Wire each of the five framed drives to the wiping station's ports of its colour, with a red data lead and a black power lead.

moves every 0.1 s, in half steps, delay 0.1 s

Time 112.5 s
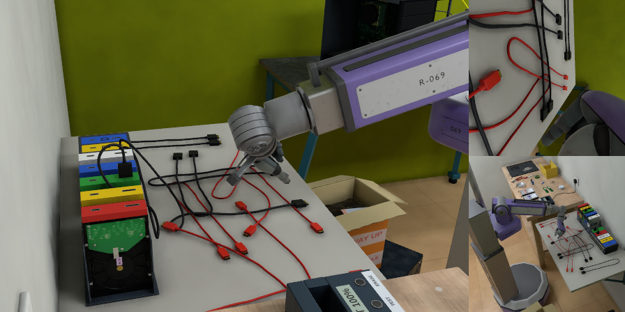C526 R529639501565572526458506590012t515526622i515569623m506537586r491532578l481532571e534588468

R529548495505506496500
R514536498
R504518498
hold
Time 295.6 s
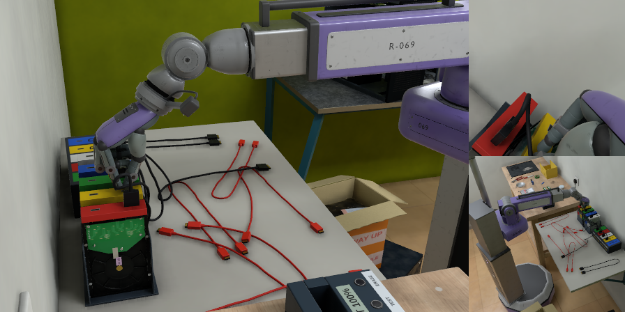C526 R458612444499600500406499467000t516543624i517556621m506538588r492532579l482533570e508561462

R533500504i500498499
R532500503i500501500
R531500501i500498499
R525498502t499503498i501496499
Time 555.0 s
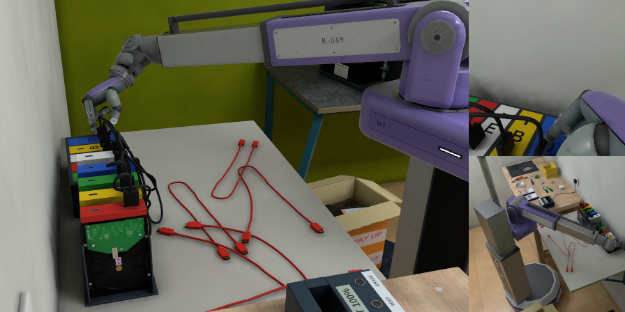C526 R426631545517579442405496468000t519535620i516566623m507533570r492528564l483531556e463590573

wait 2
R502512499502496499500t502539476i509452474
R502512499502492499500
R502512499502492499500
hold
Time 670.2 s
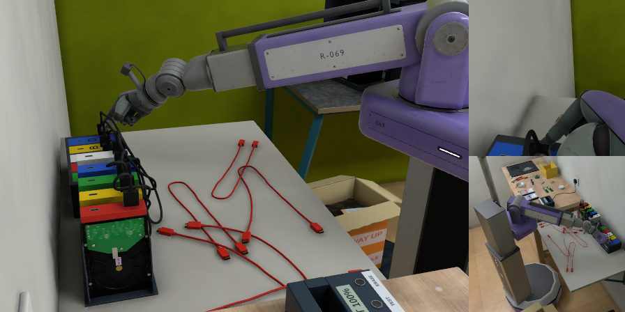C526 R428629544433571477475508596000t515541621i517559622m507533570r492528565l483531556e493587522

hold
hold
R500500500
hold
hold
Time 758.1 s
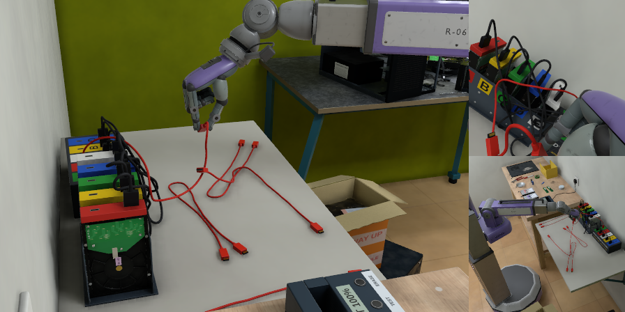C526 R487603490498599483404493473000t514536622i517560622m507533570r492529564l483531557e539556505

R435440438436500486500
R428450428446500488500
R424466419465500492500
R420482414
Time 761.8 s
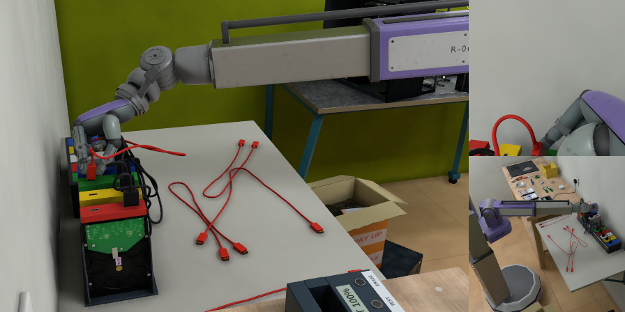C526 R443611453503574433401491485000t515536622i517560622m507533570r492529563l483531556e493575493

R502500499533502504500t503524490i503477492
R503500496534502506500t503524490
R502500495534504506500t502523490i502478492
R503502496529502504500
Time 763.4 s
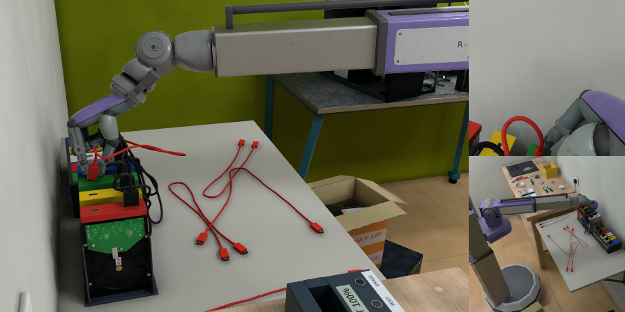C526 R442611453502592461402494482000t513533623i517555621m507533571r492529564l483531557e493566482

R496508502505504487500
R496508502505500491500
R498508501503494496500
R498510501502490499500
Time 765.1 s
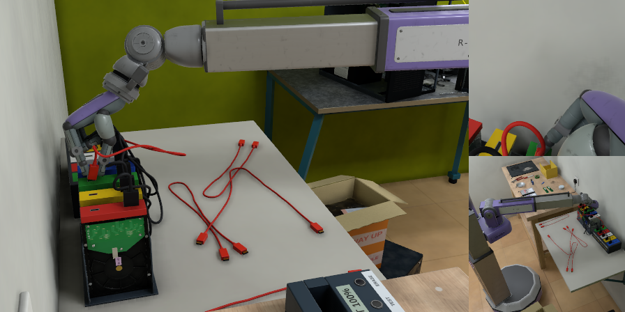C526 R442611453508593463402502482000t512533623i518555621m507533570r492529564l483531556e489564481

R502504504501514502500
R502506504501514502500
hold
R501508502502500499500
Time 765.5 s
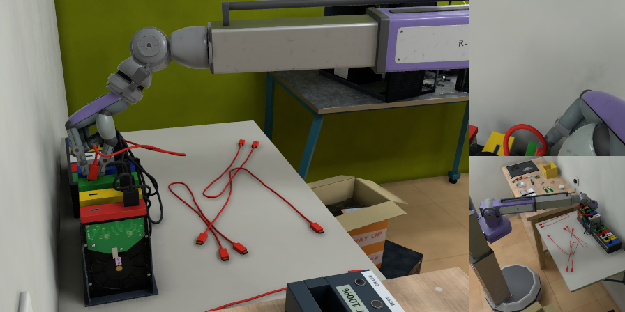C526 R442611453505593462400501490000t510533623i518555621m507533570r492529564l483531556e492564480

R498508501502494499500
R498510501
R498510501502494499500
hold
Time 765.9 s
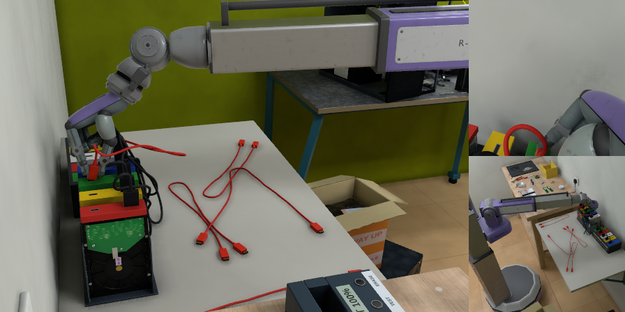C526 R442611453506593463401502489000t510533623i518555621m507533570r492529564l483531556e491564480

hold
hold
R499508503501498502500t508540478i505470484
R498504501501496502500t507537481i504474487
R498500501500492500500t506535483i504476489
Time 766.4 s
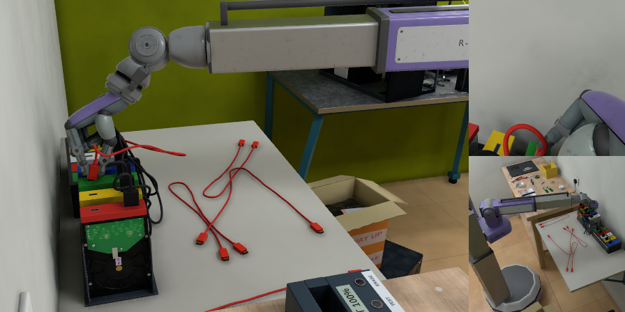C526 R442611453506593463401502488000t510533623i518555621m507533570r492529564l483531556e491564480

R498498501502490499500t505533484i503478490
R498496501502490499500t505531485i503479491
R498492501t504530486i503479491
R498492501501496502500t504530487i502480492
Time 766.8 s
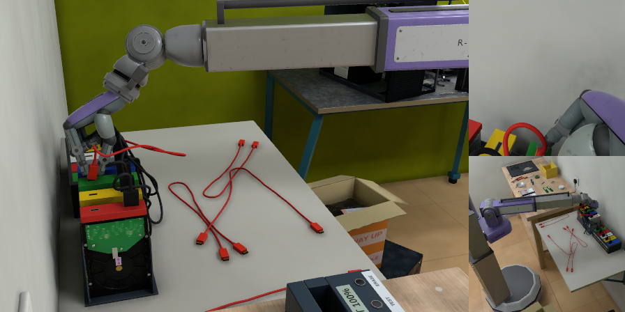C526 R442611453508593463402502483000t510533623i518555621m507533570r492529564l483531556e490564481

Rt504529487i502481492
Ri501482493
hold
R501494502t503528488
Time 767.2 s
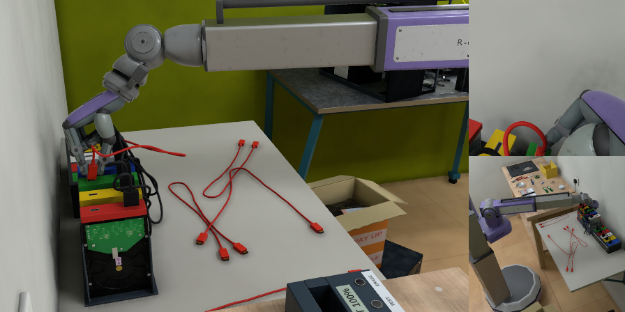C526 R442611453509593464402502481000t511533623i517556621m507533570r492529564l483531556e490564481

Ri504480492
R499496503501500497500
R496498502501500493500
R494500501504500489500
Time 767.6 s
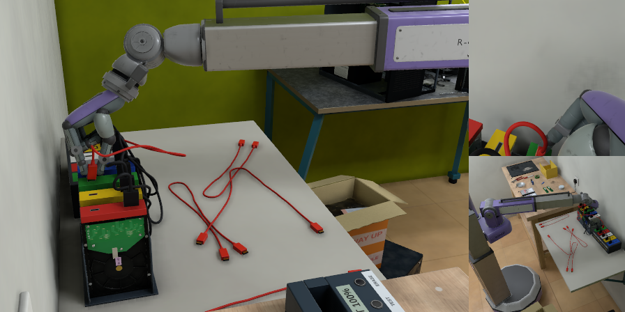C526 R442611453509593464402502481000t511533623i517557621m507533570r492529564l483531556e489563481

R494502501504498489500
R493504499505498491500
R496506500502500495500t503528488i503482493
R496508500
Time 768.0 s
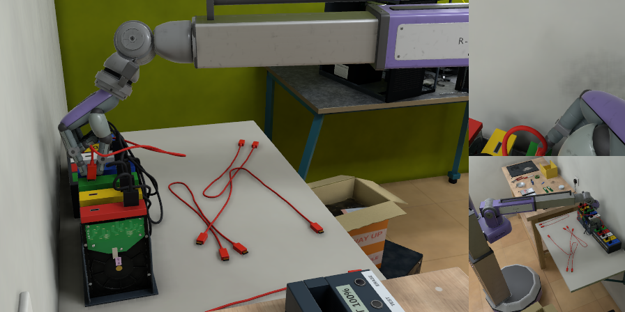C526 R441611453516593465402509481000t511532623i517555621m507533570r492529564l483531556e485562480

hold
Ri498487495
hold
hold
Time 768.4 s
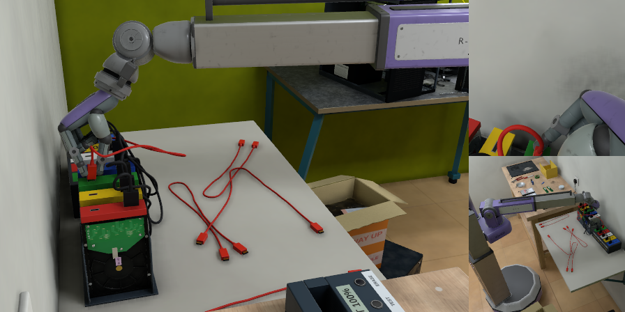C526 R441611453516592466402511482000t512532623i522554621m507533570r492529564l483531556e485562480

R500504500500498504500i499485494
R501502502499498507500
R502502504499502507500i502483494
R501502506499504507500t504528488i503482493
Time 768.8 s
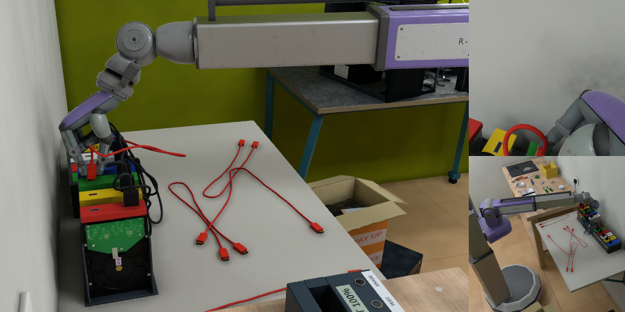C526 R442611453515593465402508481000t510533623i517556621m507533570r492529564l483531556e486563480

R502502508500506504500
R503502505499506503500i496486495
R501502502500504500500i492490496
R498502501501498497500i494487495
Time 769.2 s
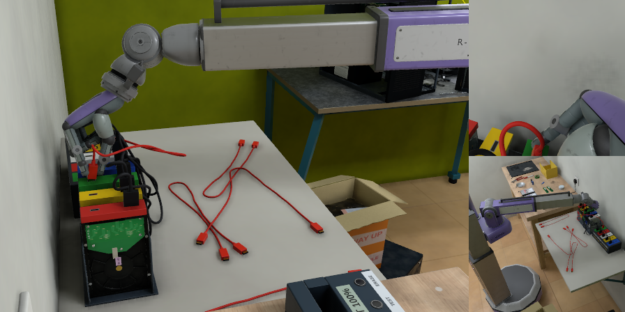C526 R442611454510593464401505485000t512534623i522556621m507533570r492529564l483531556e489563481

Rt504527488i501482493
Ri503480492
hold
Ri499482493
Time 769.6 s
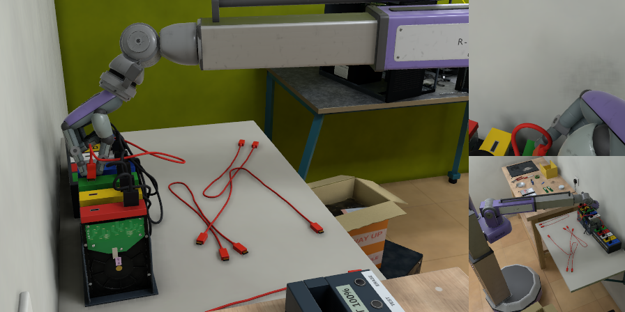C526 R442611454512593464401507484000t511535623i521557622m507533570r492529564l483531556e488563481

hold
hold
hold
hold
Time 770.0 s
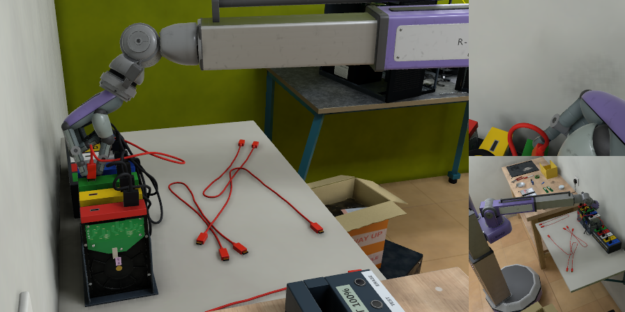C526 R442611454512593464401507485000t512535623i524557622m507533570r492529564l483531556e488563481

R501502497t504526489i496483494
R500502496
R502502495500502500500
R502502495
R501502493502504499500
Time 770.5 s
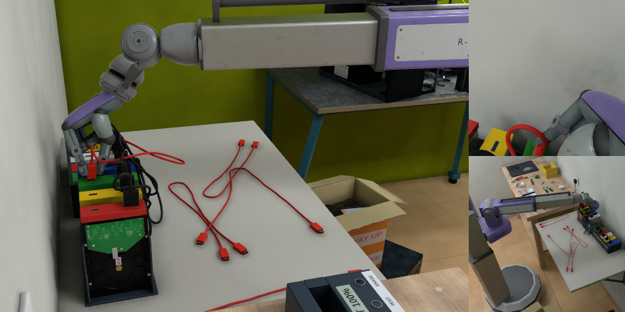C526 R442611454512593464401507485000t512534623i523556621m507533570r492529564l483531556e488563481

R501502493502504499500
Rt506526489i497485494
R502504495
hold
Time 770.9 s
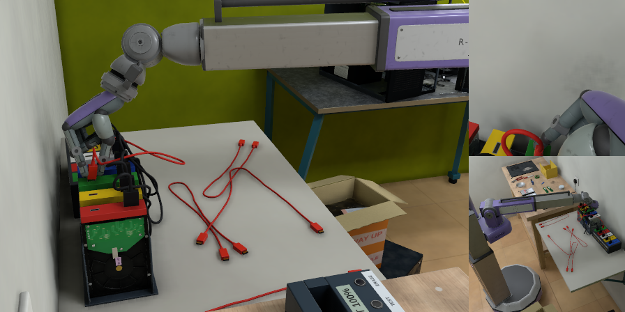C526 R442611453511593464401507488000t511534623i522556621m507533570r492529564l483531556e489563479

hold
R501504497
Rt508526489i500483494
hold
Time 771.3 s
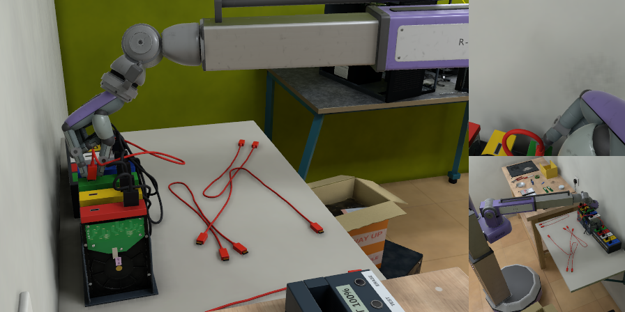C526 R442611453511593464401507488000t511535623i519557621m507533570r492529564l483531556e489563479

R499502498
R500500500t509527488i503482493
R500496500
R500494500
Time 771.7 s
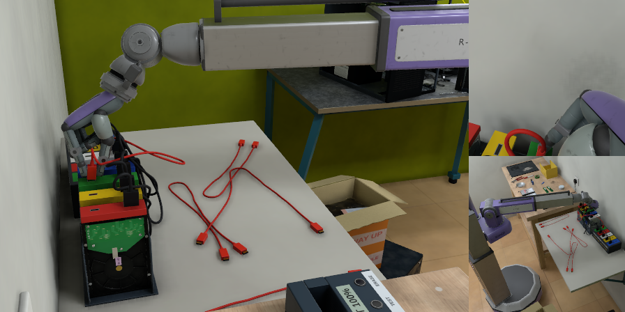C526 R442611453511593464401507488000t510534623i517557621m507533570r492529564l483531556e489563479

R500492500
R502490499
R502490499
Rt508518493i501486495
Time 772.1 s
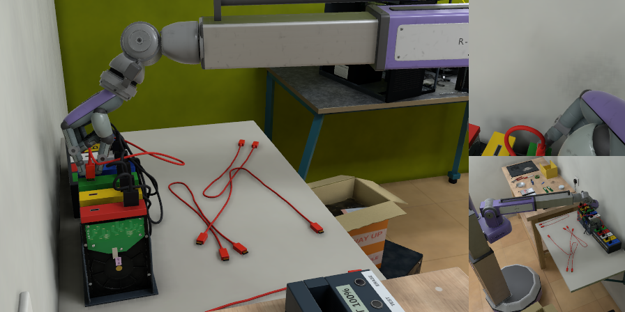C526 R442610453511593464401507488000t511536622i518559622m507533570r492529564l483531556e489562479

Rt506513495i500491497
Rt506513496i500489497
hold
Rt504512496
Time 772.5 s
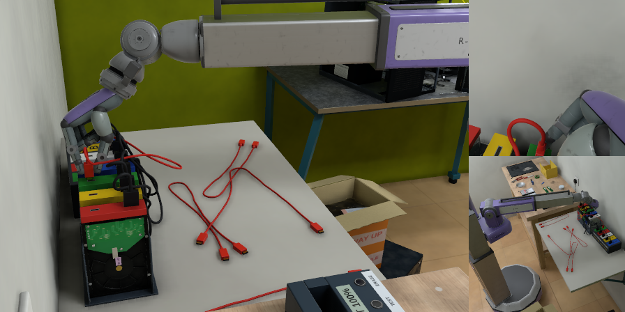C526 R442610453511593464401507488000t512536622i517561622m507533570r492529564l483531556e489561479

hold
hold
Rt502514495
R503496501
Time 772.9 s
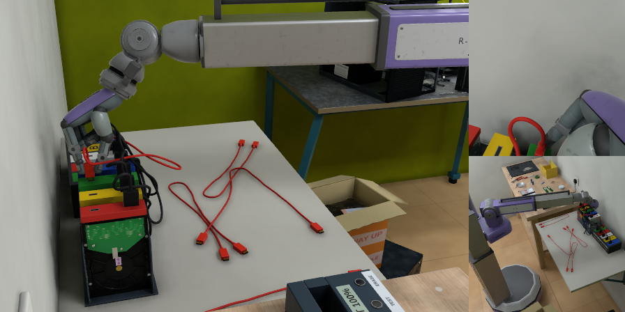C526 R442610453511593464401507488000t513535623i517560622m507533570r492529564l483531556e489561479

hold
hold
hold
hold
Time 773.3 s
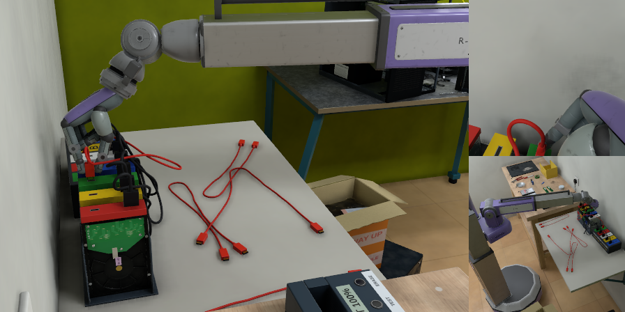C526 R442609453511593464401507488000t511535622i517560622m507533570r492529564l483531556e489561479

R503500501504502503500
R503502501506502504500
R504502498
R502502499503500501500
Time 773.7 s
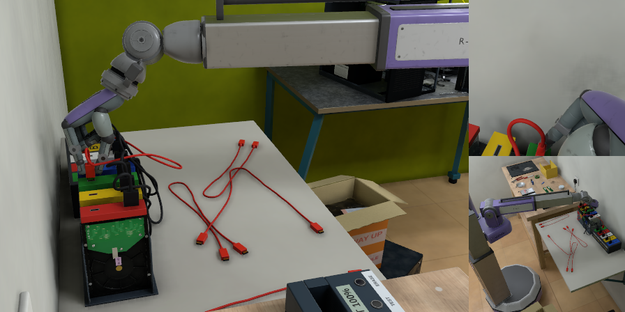C526 R442610453510594467401506489000t511535622i517560622m507533570r492529564l483531556e490561478

R503502501t502513496
R503502501
R503502501497500499500
Rt504516494i502487496
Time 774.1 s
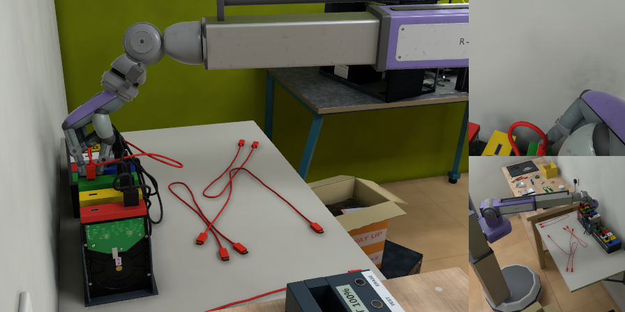C526 R442610453510594467401506489000t510535623i517559622m507533570r492529564l483531556e490562477

R501502502495500498500t505518493i502485495
R499502503492500497500t505520492i502483494
R499504503490500498500t506521492i502480493
R499504503493500499500t507523490i503478492
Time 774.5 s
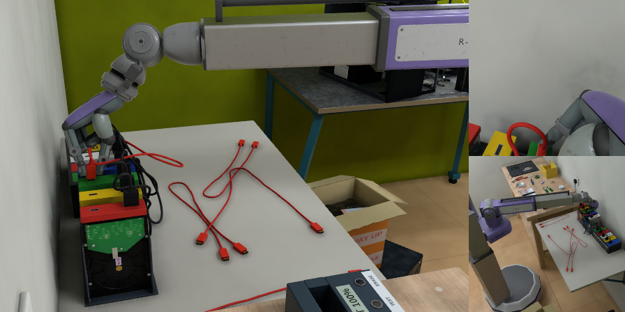C526 R442611453511592463401507488000t509535622i516559622m507533570r492529564l483531556e489562479

Rt507524489i504477491
Rt507525489i504479492
Ri502480492
hold
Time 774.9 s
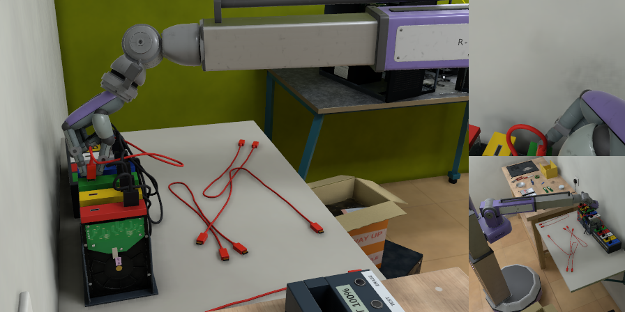C526 R442611453511591461401507488000t509535622i517557621m507533570r492529564l483531556e489563480

hold
hold
R500498500
R502496499
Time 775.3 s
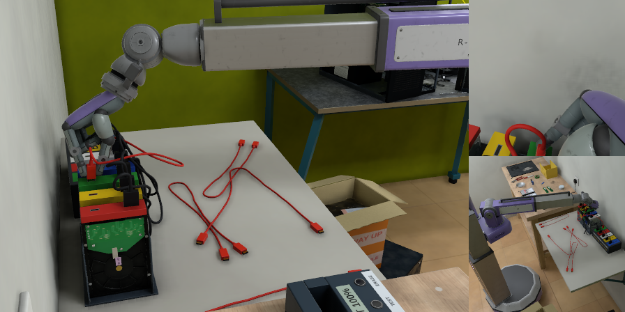C526 R442611453511591461401507488000t510536622i519558622m507533570r492529564l483531556e489563480

R503494501
R504492500
Rt508518494i500486495
R504494500t508512496i499492497
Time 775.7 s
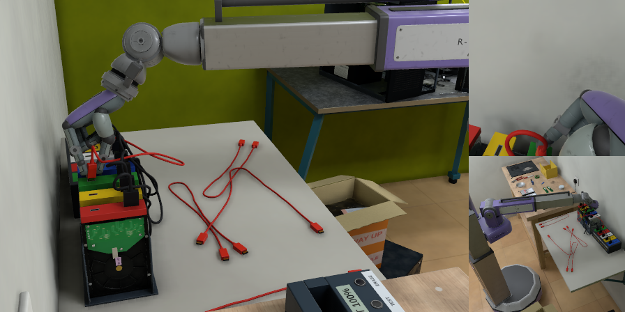C526 R442610453511591461401507488000t508536621i519557622m507533570r492529564l483531556e489563480

Ri499491497
Rt507512496i500489497
hold
hold
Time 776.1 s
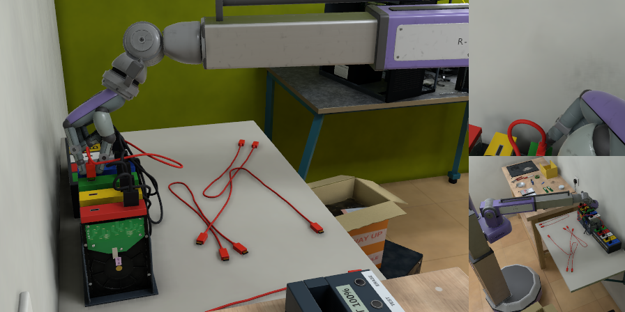C526 R442610453511591461401507488000t511536622i516560622m507533570r492529564l483531556e489562480

hold
hold
R501498502500496500500t503513496i502488497
R499500503500492500500
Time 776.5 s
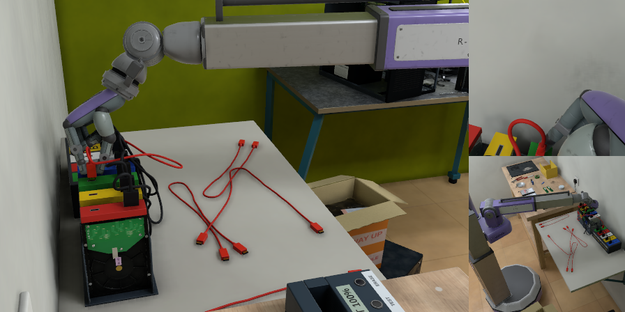C526 R442610453511591461401507488000t512535622i516559622m507533570r492529564l483531556e489562480

R499500503500492500500
R501500502
R503500501
R502500499
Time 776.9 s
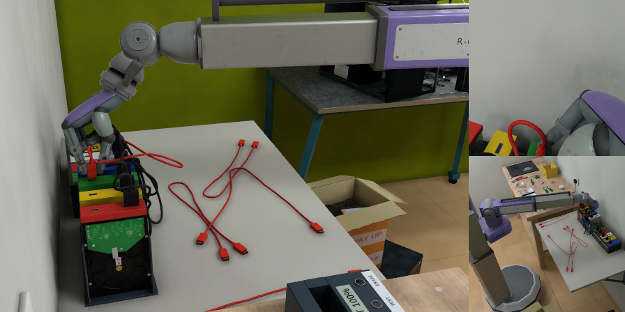C526 R442610453513591462402507484000t511534623i517558622m507533570r492529564l483531556e488563481

R502500499t502514495
R502500499
hold
R502502499
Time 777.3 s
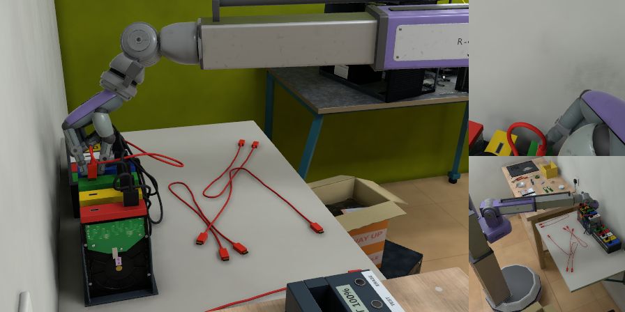C526 R442611453513591462402507484000t510534623i517558621m507533570r492529564l483531556e488563481

Rt504517494i501488496
Rt505519493i502486495
R501502502t506520492i503483494
Rt506522492i503481493
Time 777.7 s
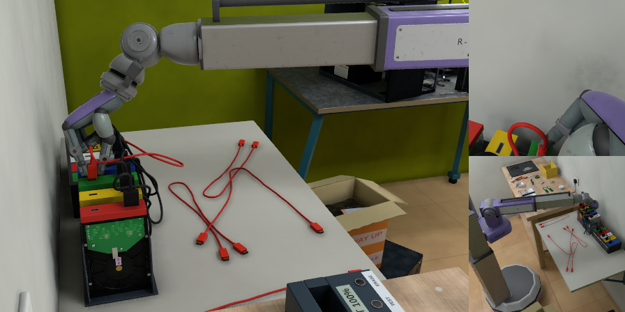C526 R442611453513591462402507484000t510534622i516558621m507533570r492529564l483531556e488563481

Rt506524491i503479492
Rt506524490
Ri504478492
R502502499500498500500t509534483i506468484m500500501l500500501
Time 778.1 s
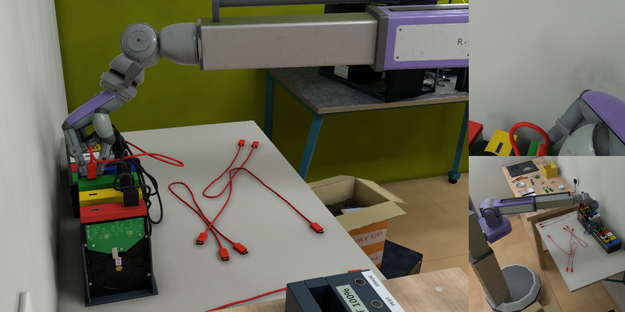C526 R442611453513591462402507484000t509535622i516558621m507533570r492529564l483531556e488563481

R501500497500492500500t511540476i508461477
R499500498500486500500t511541475
R498500501500484500500t513542475m500500499
R498502501500484500500i506464479
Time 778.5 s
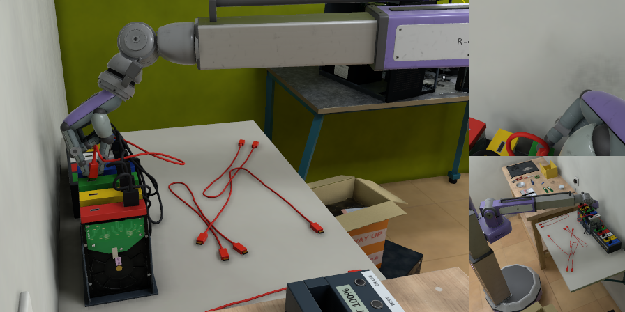C526 R442611453515591463403507478000t503536621i518554620m507533571r492529564l483531557e486563482

R500502500500488500500t522540477i506469481l501500500
R501500497500490500500t523527490i503485490
Rt512517495i501498499
R500500500t509520492i501497498
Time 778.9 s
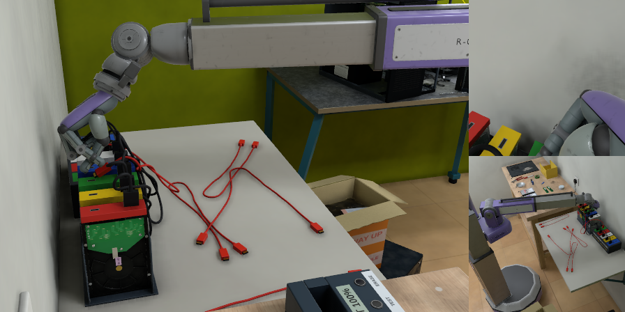C526 R442611453518591464405508471000t510555614i522528608m508533570r492529564l483531556e484563483

Rt511527484i502492493
Rt508513496i499505504m499499500l501500501
Rt508521489i500499499m499499501r499500500l501500502
Rt510528483i502492493
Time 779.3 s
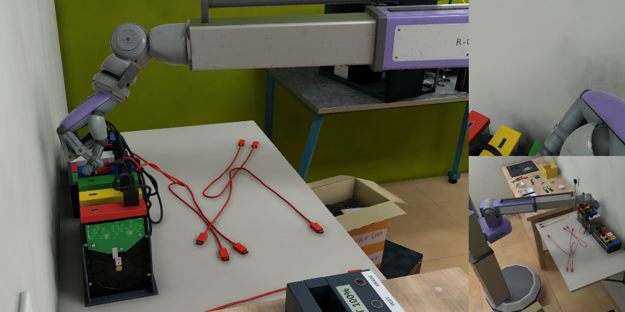C526 R442612453519591464405508470000t511552616i522529609m508534571r492529564l483531556e483564483

Rt510528483m499498498r499500499l501500500
Rt508520490i500499500r500499497l500500497
Rt506511496i499508506m499499498
Rt505502500i498514508m499499498r500499497l500500497
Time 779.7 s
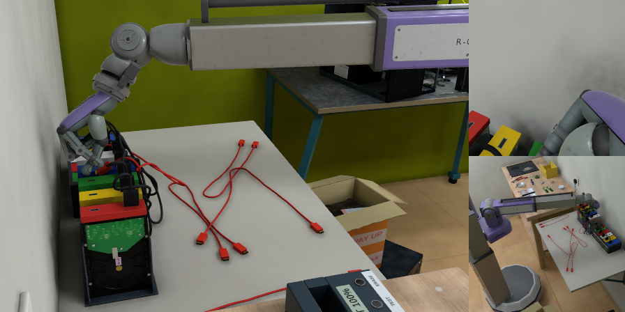C526 R442612453519591464405508470000t511553616i522529608m508534571r492529564l483531556e483564483

Rt504495503i498519509r500500497l501500499
Rt503497502m499499497r500501501l501500503
Rm499500501r499502503l501500506
Rm499500503r499501505l501500507
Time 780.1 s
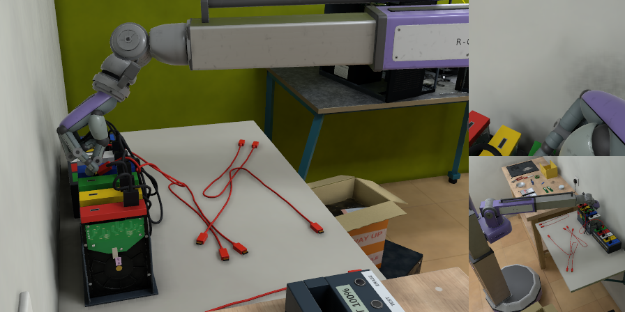C526 R442612453519591464405508470000t509548618i520538614m508534571r492528561l483531554e483564483

R503494501t505498502i501511505m499501504r499501504
R503488501t504491502i500517506m499502505r500500505l500501505
R503480501t504483503i499523507m499502508r500500506l500501509
R502472499t504482502i499522505m499503513r500500506l500501506
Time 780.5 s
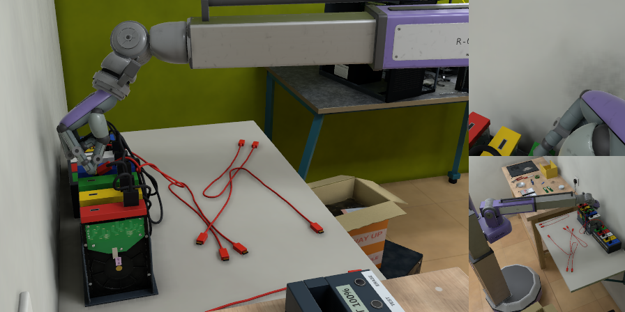C526 R442610453519591464405508470000t510543620i520551620m507535574r492529570l483531562e483563483

R503472501504488505500r500500505
R507480501512468512500t501494500i498505500m500501507r500501503l500501502
R510488502517450518500t501498500i498501500l500501502
R512490503520442519500i498500500r499502502l500501504
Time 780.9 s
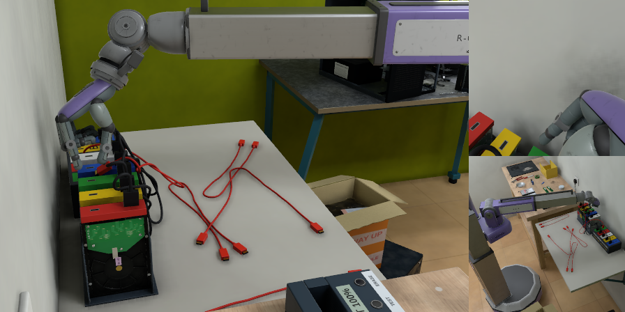C526 R442606453518594471409505458010t513528621i518568623m506537586r492530576l482532567e483559483

R512490503521442521500t501500501i498500500
R512490503521442521500i499499500l500500502
R512492503523442520500t501501501i498499500l500500501
R512492503522442518500i499499500
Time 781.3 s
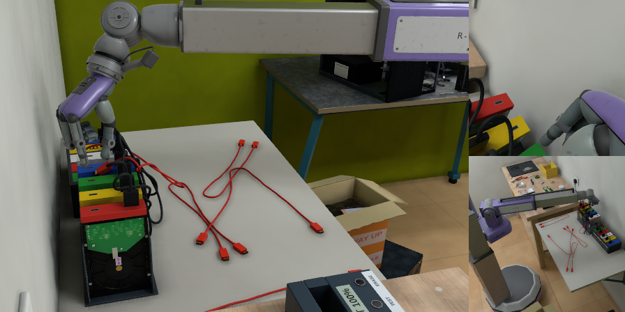C526 R444605454513599489428502430010t514527622i516568623m506537587r491531578l482532570e480556482

R512490503520442519500t501501500
R515490504520442519500
R515490504521444521500
R515492504523444520500
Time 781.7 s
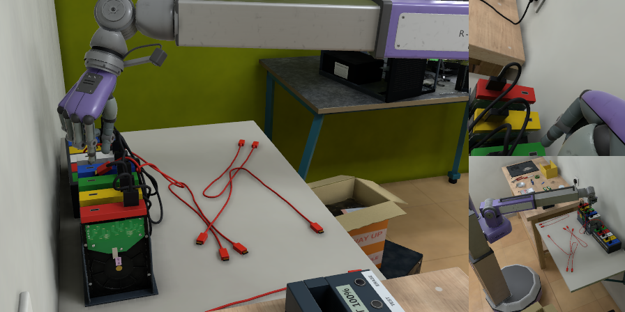C526 R446604455498600509465508407009t515528622i515567623m506537587r491532578l482532570e478552480

R515494504523442520500
R516494506522442518500
R516492506521442521500
R515492508520444519500
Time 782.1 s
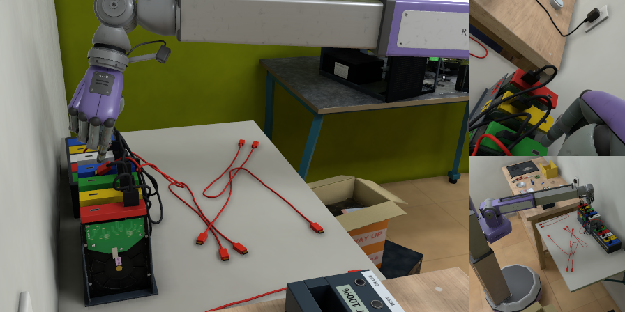C526 R448603457479596519502520402009t515528622i515567623m506537587r491532578l482532570e479549476

R511498506517454517500
R506508504
R504510500
R503506501
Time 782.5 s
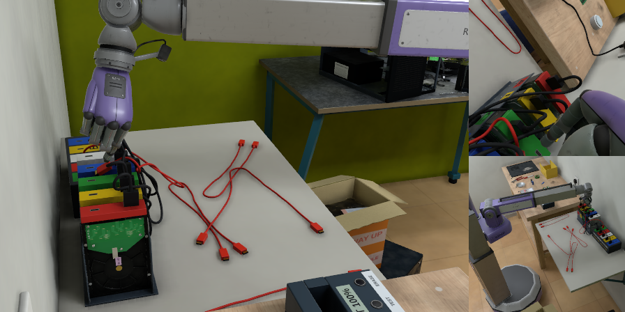C526 R449603457465591521524530408009t515528622i515567623m506537587r491532578l482532570e482549474

hold
R501498502500500500500
hold
R503500501
R502508504
R501520506
